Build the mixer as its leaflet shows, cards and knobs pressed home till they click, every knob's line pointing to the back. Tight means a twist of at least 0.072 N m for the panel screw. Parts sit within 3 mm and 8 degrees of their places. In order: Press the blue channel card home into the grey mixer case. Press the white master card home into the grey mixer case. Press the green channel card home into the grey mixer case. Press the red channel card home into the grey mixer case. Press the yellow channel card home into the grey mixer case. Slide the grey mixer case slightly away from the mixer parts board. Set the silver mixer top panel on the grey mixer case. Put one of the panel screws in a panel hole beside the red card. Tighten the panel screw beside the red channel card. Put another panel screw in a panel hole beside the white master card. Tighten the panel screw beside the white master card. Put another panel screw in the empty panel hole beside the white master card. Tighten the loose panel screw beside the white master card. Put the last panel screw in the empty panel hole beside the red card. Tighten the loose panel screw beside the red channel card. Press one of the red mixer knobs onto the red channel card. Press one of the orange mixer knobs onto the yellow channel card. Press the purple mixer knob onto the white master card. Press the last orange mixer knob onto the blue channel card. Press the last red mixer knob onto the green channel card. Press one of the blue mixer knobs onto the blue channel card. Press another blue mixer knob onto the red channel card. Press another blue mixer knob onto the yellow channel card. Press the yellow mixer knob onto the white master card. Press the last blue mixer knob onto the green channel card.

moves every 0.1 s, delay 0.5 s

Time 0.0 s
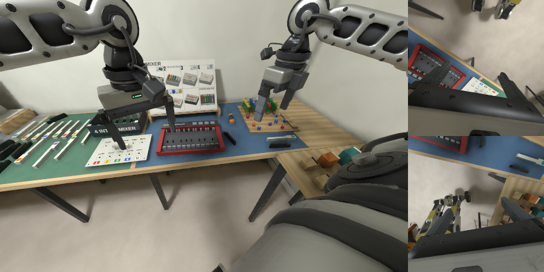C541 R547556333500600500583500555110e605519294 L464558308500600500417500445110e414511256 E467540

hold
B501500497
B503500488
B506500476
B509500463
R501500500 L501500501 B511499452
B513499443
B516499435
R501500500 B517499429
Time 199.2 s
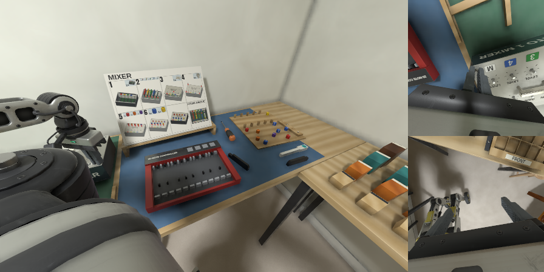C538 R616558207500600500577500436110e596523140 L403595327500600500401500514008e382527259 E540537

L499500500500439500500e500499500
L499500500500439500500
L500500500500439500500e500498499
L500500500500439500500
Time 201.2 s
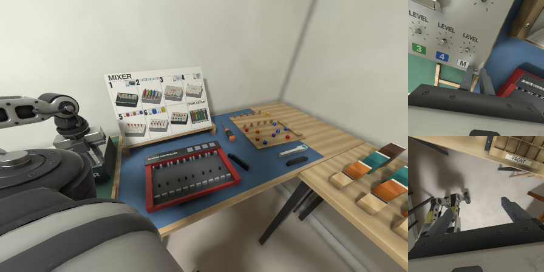C538 R616559207500600500577500436110e596523140 L403596327500600500581500559017e383521260 E540537

L500500500500439500500e501495500
L500500500500448500483
L500500500500489500500
L500500500500533500500e499505499
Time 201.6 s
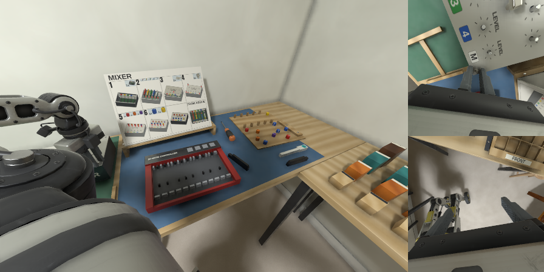C538 R616558207500600500577500436110e596523140 L403596327500600500493500600017e384518261 E540537

L500500500500556500500
L500500500500561500500e498507498
L500500500500561500500
L500500500500561500500e499505500
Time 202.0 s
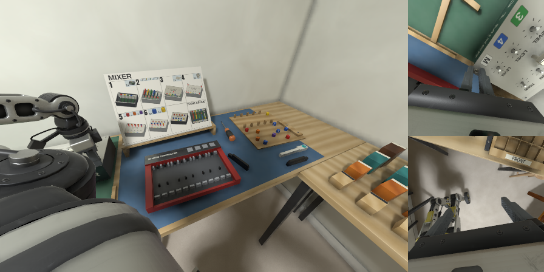C538 R616558207500600500577500436110e596523140 L403596327500600500428500569008e384517262 E540537

L500500500500561500500
L500500500500561500500e499505499
L500500500500561500500
L500500501500561500500e498507497
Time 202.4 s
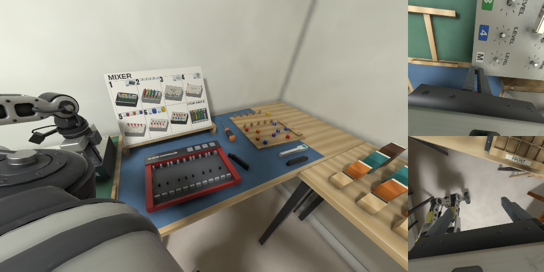C538 R616558207500600500577500436110e596523140 L403596327500600500485500599008e384518261 E540537

L500500501500560500500
L500500501500560499500e499505499
L501500501500561499500
L501500501500561499500e499504499
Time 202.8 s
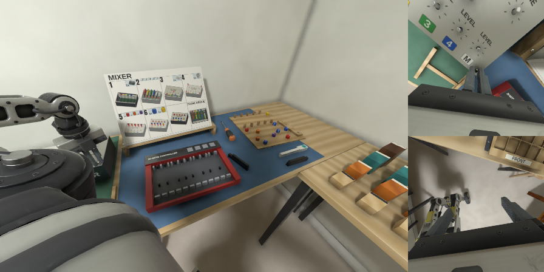C538 R616558207500600500577500436110e596523140 L403596327500600500568500574008e383520261 E540537

L501500501501561500500
L501499501501561499500e499505497
L501499501500561499500
L501499501500561500500e499505499
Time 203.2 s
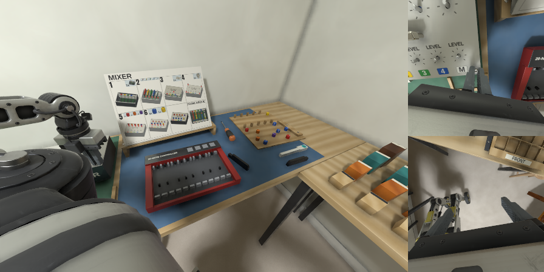C538 R616558207500600500577500436110e596523140 L403596327500600499600500494008e383522260 E540537

L501499500500561500500
L501499500500561499500e500504500
L501499500500561499500
L501499500500560499500e500504501
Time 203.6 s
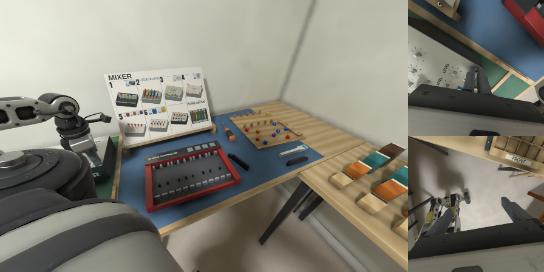C538 R616558207500600500577500436110e596523140 L403596327500600500548500412008e383524260 E540537

L501499500500560500500
L501499500500561500500e499505499
L501499500500561500500
L501499499500557500500
